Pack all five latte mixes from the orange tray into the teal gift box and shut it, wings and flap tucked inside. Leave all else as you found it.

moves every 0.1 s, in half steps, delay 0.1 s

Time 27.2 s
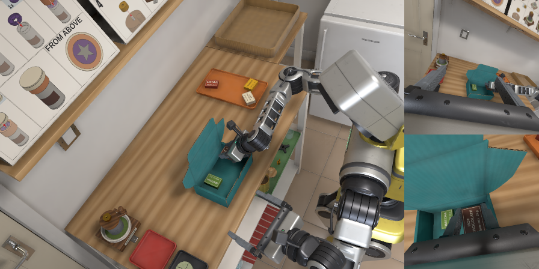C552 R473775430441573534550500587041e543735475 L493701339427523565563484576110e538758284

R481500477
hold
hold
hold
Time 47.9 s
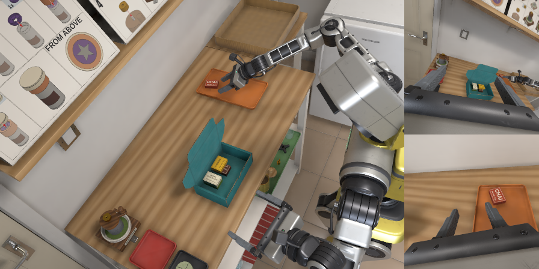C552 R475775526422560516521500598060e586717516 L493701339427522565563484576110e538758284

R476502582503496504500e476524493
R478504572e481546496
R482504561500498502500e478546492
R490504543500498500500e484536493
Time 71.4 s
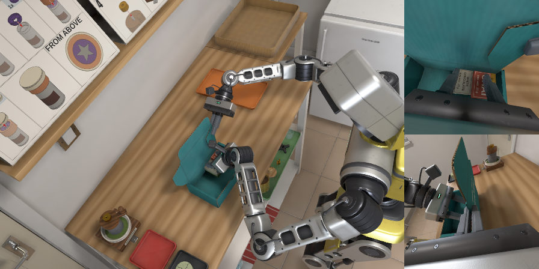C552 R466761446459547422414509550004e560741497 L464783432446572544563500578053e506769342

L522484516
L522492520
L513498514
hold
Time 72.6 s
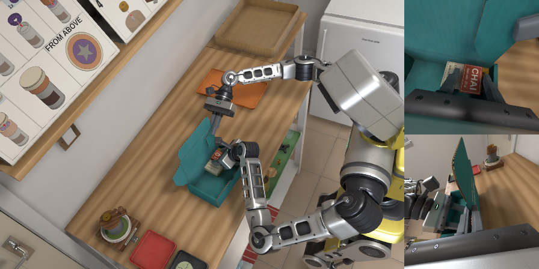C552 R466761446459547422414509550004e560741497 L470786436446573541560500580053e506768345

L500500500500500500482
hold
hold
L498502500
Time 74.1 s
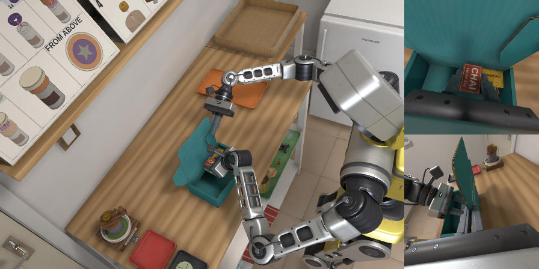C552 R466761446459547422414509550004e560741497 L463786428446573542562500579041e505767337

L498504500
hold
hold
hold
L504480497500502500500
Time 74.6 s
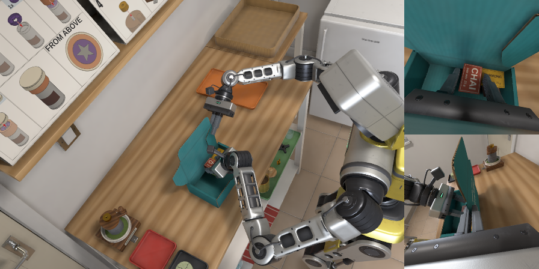C552 R466761446459547422414509550004e560741497 L463786428446573542562500579052e505767337

L510462498498506498489
L515468501497518496500
L517486505495530497490
L520496506495536497500
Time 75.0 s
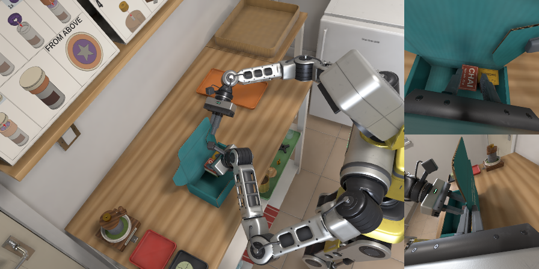C552 R466761446459547422414509550004e560741497 L466780428453575547571501570031e503764335

L522500508495538495490
L522502506493536495500
L522502506495536495490
L520504508495536495500
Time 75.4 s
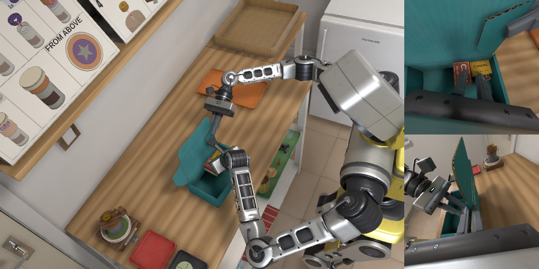C552 R466761446459547422414509550004e560741497 L471780430467578554586501551010e502761333

L518506509495536495500
L518508511493538497500
L516512511494538499496
L515516515494536499500
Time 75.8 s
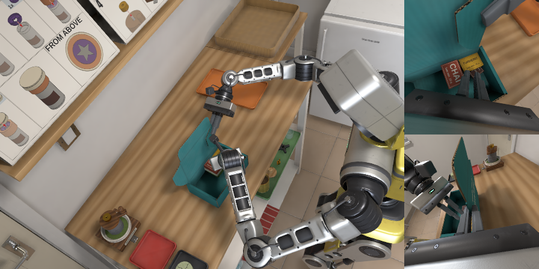C552 R466761446459547422414509550004e560741497 L476781432487581557598501521003e501759334

L513518516494536499495
L511518514493536497500
L509522513495534497500
L504536509498522498500
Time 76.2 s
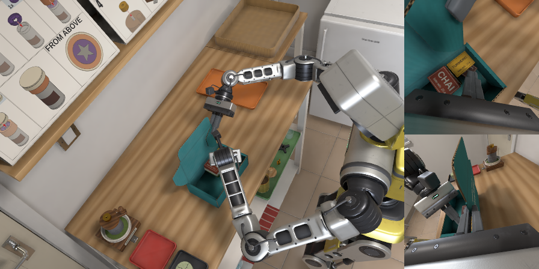C552 R466761446459547422414509550004e560741497 L479785435503584555600500495000e499758339

L499546506
L498538502
L498524500
L493510493
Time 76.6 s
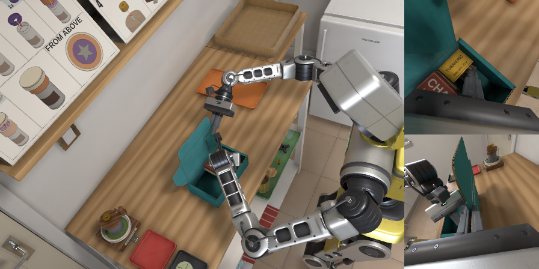C552 R466761446459547422414509550004e560741497 L479792436505584554600500491000e501760340

L489508486
L485508478498500500500
L484508473
L482508471
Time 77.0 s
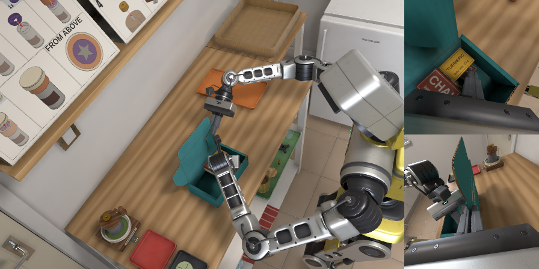C552 R466761446459547422414508550004e560741497 L477792433505584555600500491000e501760337

L482508473
L483508475
L487506478
L495488485
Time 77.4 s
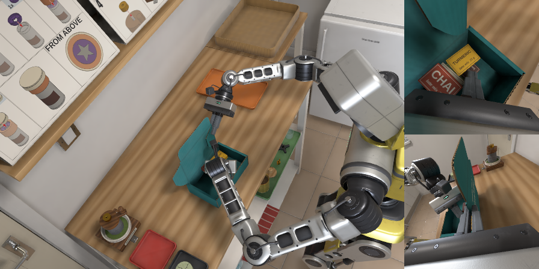C552 R466761446459547422414508550004e560741497 L474792429505584555600500490000e501759334

L502468487500498500500
L507446484506490501500
L510438478510482500500
L508444478510482498500
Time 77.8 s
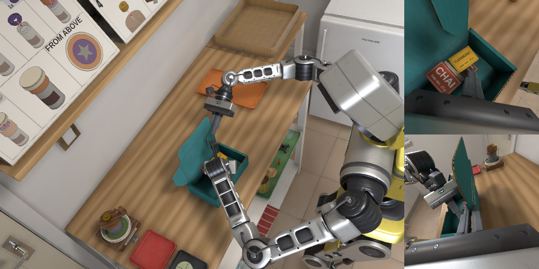C552 R466761446459547422414509550004e560741497 L476784425502582557600501496000e501757328

L507458482508486498500
L502478489506492499500
hold
hold
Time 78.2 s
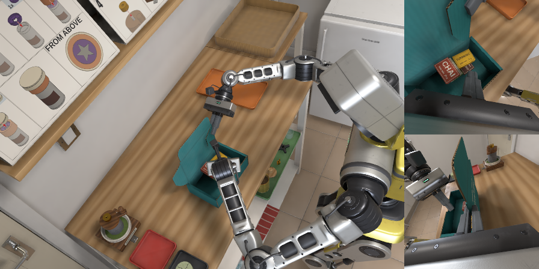C552 R466761446459547422414509550004e560741497 L477776422497579561600500505000e501756324

hold
hold
L501518516496506501500
L502536532492512500500
L502552542488516500500
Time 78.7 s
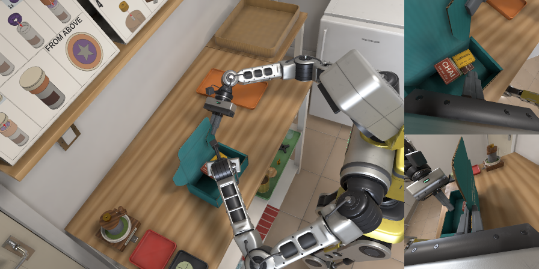C552 R466761446459547422414508550004e560741497 L477779424499580560600500501000e501756328

L500558541488516500500
L500554529494512499500
L498544511498504500500
L498530502
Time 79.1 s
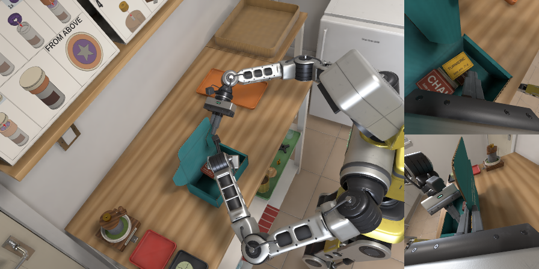C552 R466761446459547422414509550004e560741497 L478790432505584554600500492000e500759336

L498518500
L495508495
L494508489
L489508484
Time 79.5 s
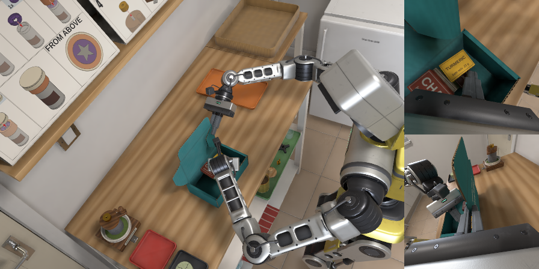C552 R466761446459547422414508550004e560741497 L477792431504584555600501492000e501759335

L486508480
L486508480
L489504484
L495482487
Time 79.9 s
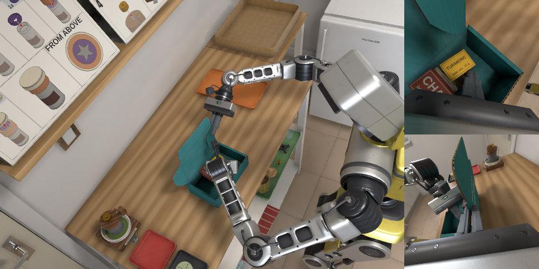C552 R466761446459547422414508550004e560741497 L475792429504584555600500492000e501759333

L499454486500498500500
L497430474508492498500
L489426455512484500500
L473440438516482501500
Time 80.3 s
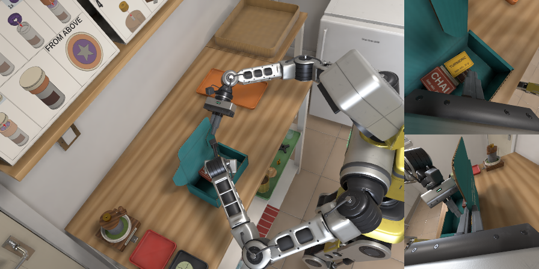C552 R466761446459547422414509550004e560741497 L475781424502582557600500496000e500755326

L459456429516482501500
L448472425516484499500
L442482426514486499500e525496444
L440488424513486502500
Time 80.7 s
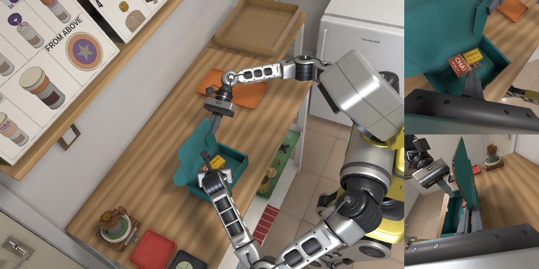C552 R466761446459547422414509550004e560741497 L466772408493574567600500510000e505753311

L440488424513488502500
L448490435513490502500
L460492451509490502500
L478498474504494501500
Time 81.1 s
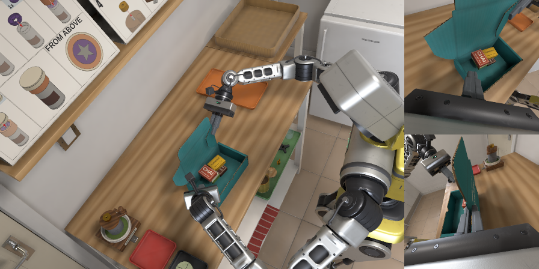C552 R466761446459547422414509550004e560741497 L454769393487568572598500518000e510751303

L492500491
hold
hold
L477498498
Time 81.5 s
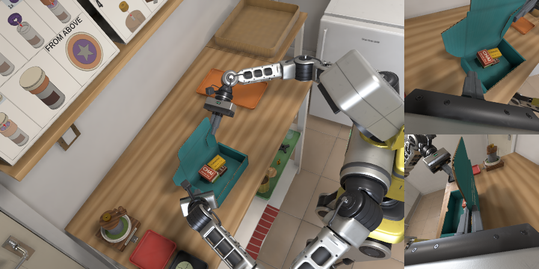C552 R466761446459547422414509550004e560741497 L452769391485567573598500520000e510751302

L450494496502500500500
L421490493504500499500
L405486495504500501500
L407484513
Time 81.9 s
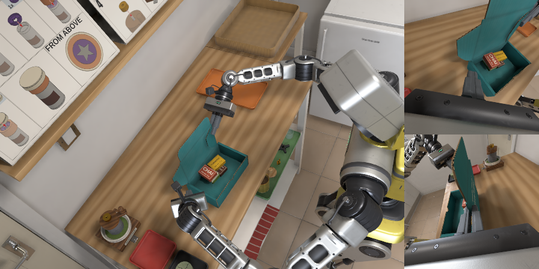C552 R466761446459547422414509550004e560741497 L440767390485565574598500520000e504750312

L421486532
L455490550500500500500
L492494553
L522496530
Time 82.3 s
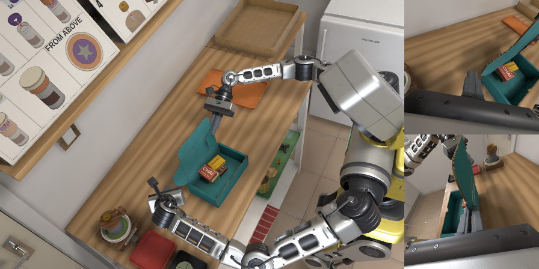C552 R466761446459547422414509550004e560741497 L427764398486564575598500519000e497747325

L539498502
L547500491
L553500500
L556500515
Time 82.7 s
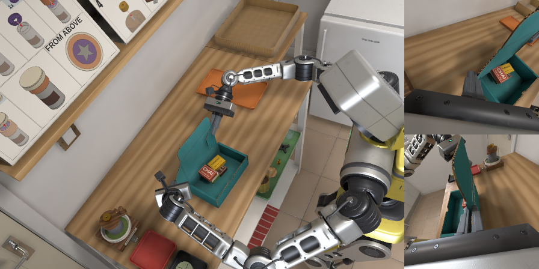C552 R466761446459547422414509550004e560741497 L435763398484565575598500521000e501749317

L552502524
L536502525
L523502524
L509502516
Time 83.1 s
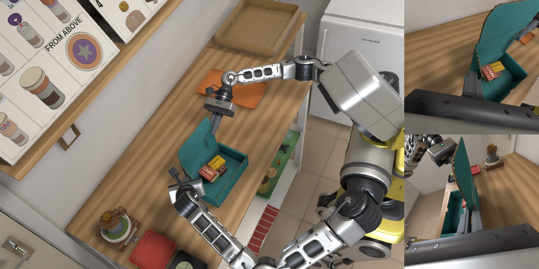C552 R466761446459547422414509550004e560741497 L445763402485565575598500520000e503751314

hold
hold
hold
R507518493506500501500 L504506501
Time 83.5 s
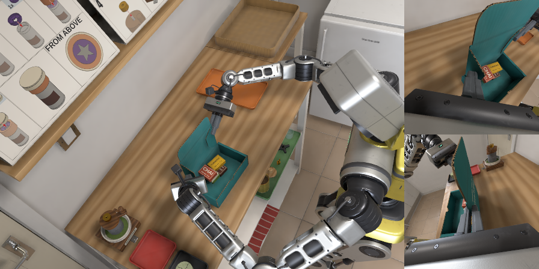C552 R466761446459547422414508550004e560741497 L446763403485565575598500520000e503751314

R510518490512500510500 L510510498
R518518488516500517500 L517514493
R522520485519500523500 L520516490
R522522485522500526500 L522518489
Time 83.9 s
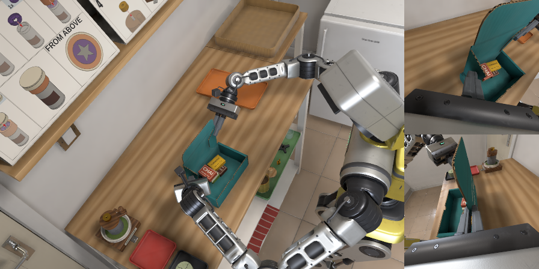C552 R470761443450548428415486550004e566742502 L450765401485564575598500520000e505752311

R522524485522498526500 L520520490500500500500
R522526485523498524500e526498519 L518522488
R522528485523500524500e526494519 L516522489
R520530488524500526500e526498517 L514522489
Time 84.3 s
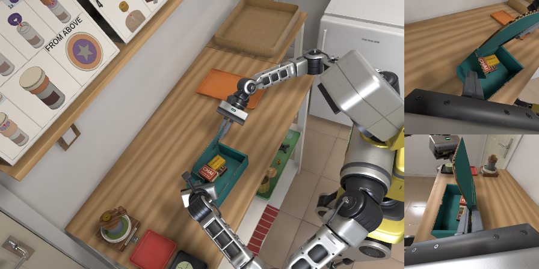C552 R474763440440546435420462546004e572742507 L454769398485564575598500520000e509753306

R520532488524500526500e521498514 L510518488
R518534490521500524500 L495500475
R516534491521500522500 L483474465
R515532493518500517500 L491442484500494500500
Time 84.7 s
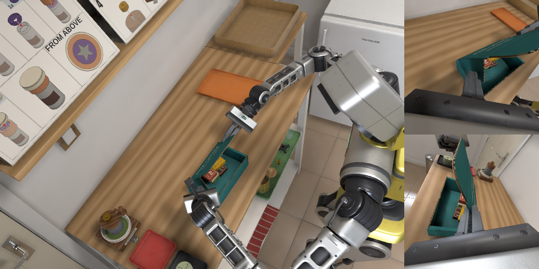C552 R478766437430541442431438538004e577742509 L454769393485564575598500520000e511752302

R509528496513500512500 L505418515500490500500
R508526498510500508500 L531420543500492500500
R504522499507502505500 L551438561500494500500
R502520502504502501500 L565464569
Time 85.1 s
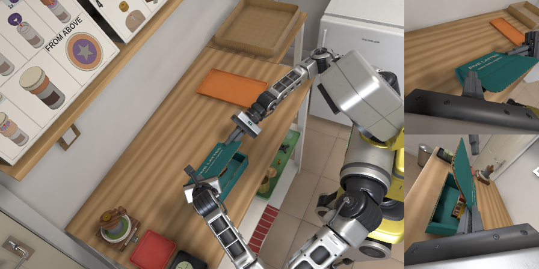C552 R480769436426538445439428533004e579746509 L460752400480564574597500526000e507747305

R502518502504502499500 L574484573500498498500
R500518502 L578494574
R501518504502502498500 L578496572500500500500
L563498559
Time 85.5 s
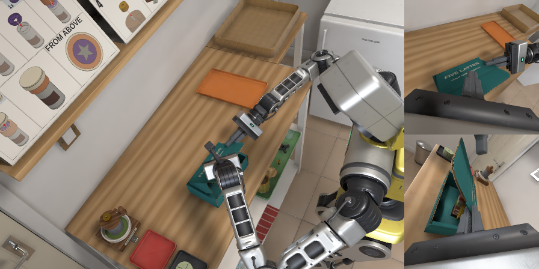C552 R481769435424536446442425531004e580748509 L477750416479564574596500527000e502748314

R499516504501502496500 L543498542
R499516504 L523500522
hold
hold
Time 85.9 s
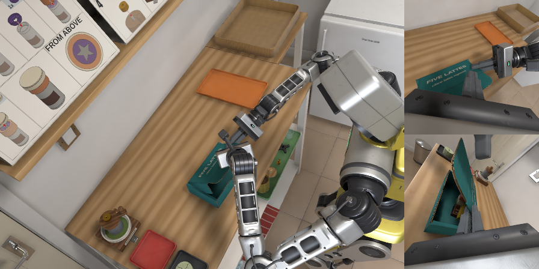C552 R481769435424536446443424530004e580749509 L483749422479564574596500527000e500749319

hold
L507508503
L515514505
L524520505
L529526502
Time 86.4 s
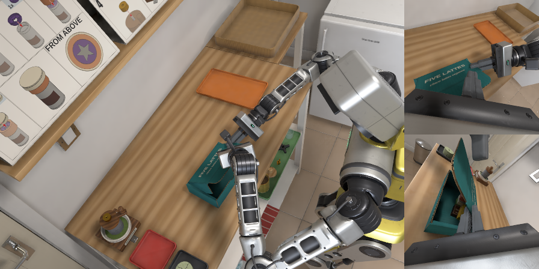C552 R481770435424536446443424530004e580749509 L486752422479564574596500527000e501751318

L530534498
L525538495
L524540499500502498500
L523542503
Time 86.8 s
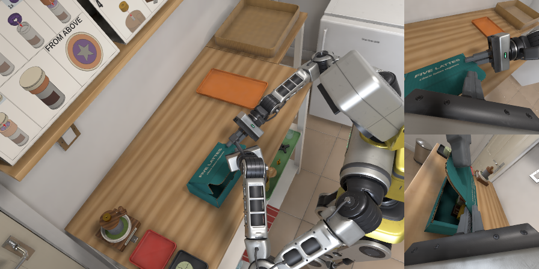C552 R482770435424536446443424529005e580749509 L491758421479564574596501527000e504754315

L518548509500502498500
R493506504498504492500 L508550511
L492552510
R496506503499502494500 L484550509
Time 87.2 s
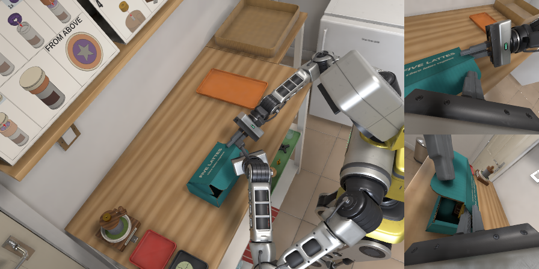C552 R481771435424536446442424529005e580749509 L494766423479563575596500526000e506758315

R498508502499502496500 L481550508
R498510500502502498500 L478550504
R502516500505502505500 L476542505
R507520494511502514500 L478536504
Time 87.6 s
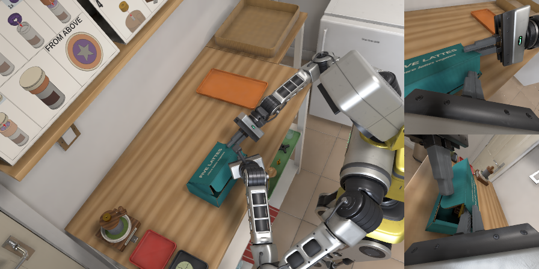C552 R481771436423535448445421527005e581752508 L490774424480563575597500525000e508761315

R513526491514500518500 L490526500
R513528491514498520500 L503518493
R513528491513498516500 L510512488
R511526494510498510500e520532486 L510504490
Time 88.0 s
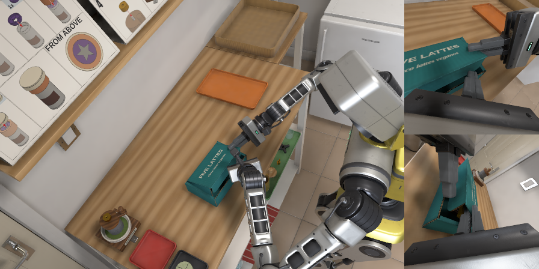C552 R483775435416526452462409517004e586762505 L491780423481564574597499526000e510762313

Re511518492
R505516497 L498498498
hold
hold
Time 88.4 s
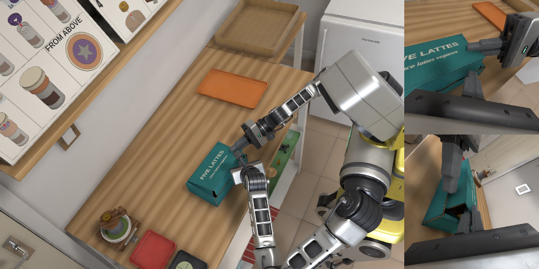C552 R483776434415524453466407514004e588765503 L492780423480564574597500526000e510762312

L503492495
L506478489
L491450484
L466430482
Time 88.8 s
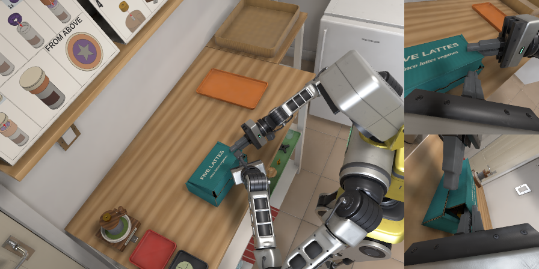C552 R483776434415524453466407514004e588765503 L492776421480564574597500526000e509760311

L431452493
L409490506500502500500
L422516508
L449524502
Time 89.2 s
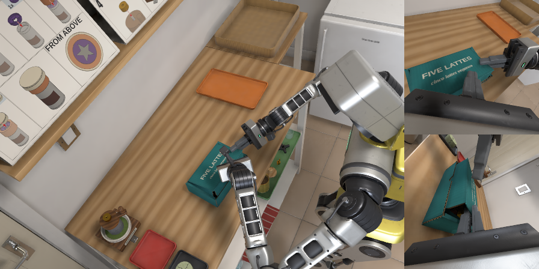C552 R484776434415524453466407514005e588765503 L475769420481564574597500525000e506756314

L475524497
R502512500499498494524 L489520496
R500506500 L497512496
R498496502
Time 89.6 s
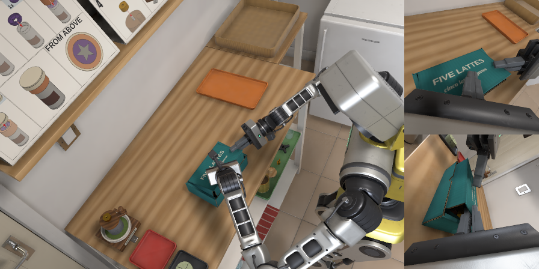C552 R484777434416526452464408514029e588765504 L472773420481564574597500525000e506757313

R504494509e507498503 L500502500
R510494518e520500506
R523498534e536494515
R532496549500500500509
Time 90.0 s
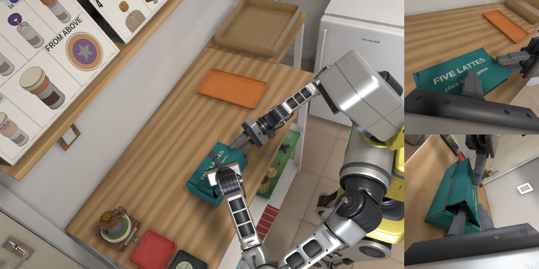C552 R486776438416526452463408514028e592764506 L472773420481564575597500525000e506757313

R531486565
R525470573500500500515
R515466564
R507470545
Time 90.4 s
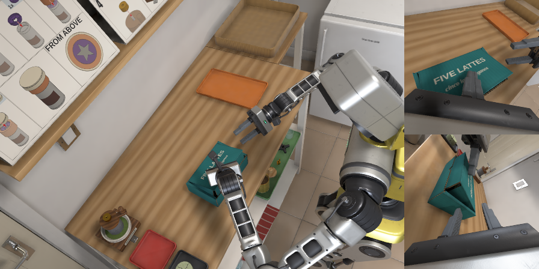C552 R492772451416526452463408514045e600750515 L472773420481564574597500525000e506757313

R500482522
hold
hold
R500502500
